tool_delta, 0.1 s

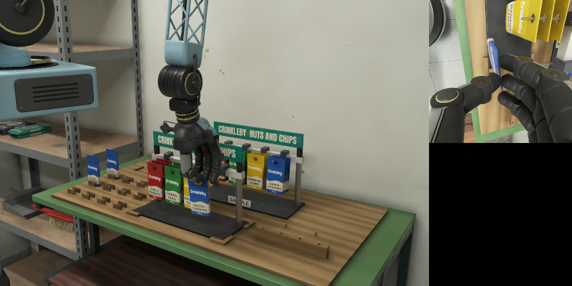R -34 413 1161, 18 96 23, 59 -29 76, 0, tips 0 -11 176, 30 6 178, 0 10 178, -30 7 177. Camera 614, 0 26 96, 100 0 0

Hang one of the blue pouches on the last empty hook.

R493501501500500500500t500504498i500498499m500495498r500500500
